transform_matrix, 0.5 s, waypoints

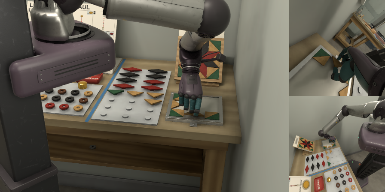R 464 -74 14, -2 -3 -100, -68 -73 4, 16, tips 17 24 107, 17 68 108, 6 43 69, -10 41 62, -21 39 56. Base. Camera -315 -735 608, 57 68 -46, 76 -65 0
matrix: 0.729 -0.684 -0.024 0.464 -0.684 -0.729 -0.030 -0.074 0.003 0.038 -0.999 0.014; gripper: 0.016; thumb: 0.017 0.024 0.107; index: 0.017 0.068 0.108; middle: 0.006 0.043 0.069; ring: -0.010 0.041 0.062; little: -0.021 0.039 0.056
base: 0.000 0.000 0.000

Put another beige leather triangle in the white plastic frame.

matrix: 0.723 -0.689 -0.041 0.465 -0.691 -0.722 -0.041 -0.073 -0.002 0.058 -0.998 0.004; gripper: 0.014; thumb: 0.017 0.025 0.106; index: 0.017 0.067 0.108; middle: 0.006 0.043 0.070; ring: -0.010 0.041 0.061
